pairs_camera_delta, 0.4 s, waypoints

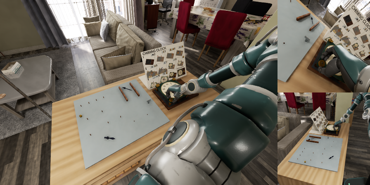R 218 42 715, 1 69 73, -50 -63 60, 30, tips 15 24 125, 24 69 125, 6 69 125, -10 41 66, -21 40 59. Base. Head -49 47. Camera 643, 0 -68 -73

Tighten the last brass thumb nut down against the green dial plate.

rotation rx=-0.1 ry=-7.9 rz=-8.4 grip=+1 thumb thumb_x=+0 thumb_y=+0 thumb_z=+0 index index_x=+0 index_y=+0 index_z=+0 middle middle_x=+0 middle_y=+0 middle_z=+0 little little_x=+0 little_y=+0 little_z=+0 | base forward=+0 left=+0 turn_left=+0.0 | head pan=+0.1 tilt=+0.0
